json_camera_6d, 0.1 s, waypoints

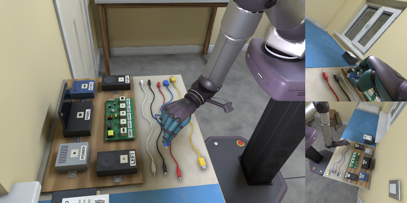R 46 115 722, -46 85 24, -53 -5 -84, 7, tips 16 31 124, 16 60 125, 7 45 63, -10 41 57, -22 41 51. Base. Camera 656, 3 -74 -68
{"arm": {"position": [0.046, 0.115, 0.722], "rotation": [0.708, 0.519, -0.479, -0.534, -0.049, -0.844], "gripper": 0.007, "thumb": [0.016, 0.031, 0.124], "index": [0.016, 0.060, 0.125], "middle": [0.007, 0.045, 0.063], "ring": [-0.010, 0.041, 0.057], "little": [-0.022, 0.041, 0.051]}, "base": [0.000, 0.000, 0.000]}

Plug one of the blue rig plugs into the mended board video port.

{"arm": {"position": [0.016, 0.095, 0.730], "rotation": [0.713, 0.686, -0.146, -0.304, 0.114, -0.946], "gripper": 0.000, "thumb": [0.018, 0.051, 0.116], "index": [0.019, 0.040, 0.117], "middle": [0.007, 0.045, 0.063], "ring": [-0.010, 0.041, 0.057], "little": [-0.021, 0.041, 0.052]}, "base": [0.000, 0.000, 0.000]}
